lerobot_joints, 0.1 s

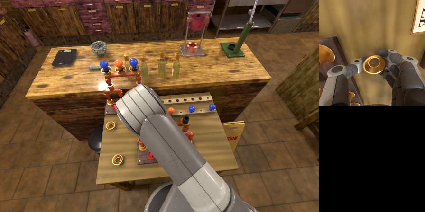R joints -78 59 -19 95 14 38 9, 324 486 25, 4 -7 -100, 88 47 0, 35, tips 0 -24 172, 30 25 175, 0 35 177, -30 24 175. Torso joints 844. Base. Head 32 55. Camera 1 196 922, 48 30 -82, 53 -85 0
{"j1.pos": -78.1, "j2.pos": 58.8, "j3.pos": -19.1, "j4.pos": 95.3, "j5.pos": 14.1, "j6.pos": 37.9, "j7.pos": 9.3, "grip.pos": 23, "thumb_x.pos": 0.0, "thumb_y.pos": -23.8, "thumb_z.pos": 171.9, "index_x.pos": 30.3, "index_y.pos": 24.6, "index_z.pos": 175.0, "middle_x.pos": 0.0, "middle_y.pos": 34.7, "middle_z.pos": 177.4, "ring_x.pos": -30.3, "ring_y.pos": 24.1, "ring_z.pos": 175.1, "t1.pos": 843.7, "forward.pos": 0.0, "left.pos": 0.0, "turn_left.pos": 0.0, "pan.pos": 32.3, "tilt.pos": 55.3}

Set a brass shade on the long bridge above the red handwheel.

{"j1.pos": -78.1, "j2.pos": 58.7, "j3.pos": -19.1, "j4.pos": 95.2, "j5.pos": 14.0, "j6.pos": 37.9, "j7.pos": 9.3, "grip.pos": 13, "thumb_x.pos": 0.0, "thumb_y.pos": -6.6, "thumb_z.pos": 166.5, "index_x.pos": 30.3, "index_y.pos": 15.4, "index_z.pos": 173.5, "middle_x.pos": 0.0, "middle_y.pos": 10.0, "middle_z.pos": 171.4, "ring_x.pos": -30.3, "ring_y.pos": 15.0, "ring_z.pos": 173.7, "t1.pos": 843.7, "forward.pos": 0.0, "left.pos": 0.0, "turn_left.pos": 0.0, "pan.pos": 32.1, "tilt.pos": 55.3}
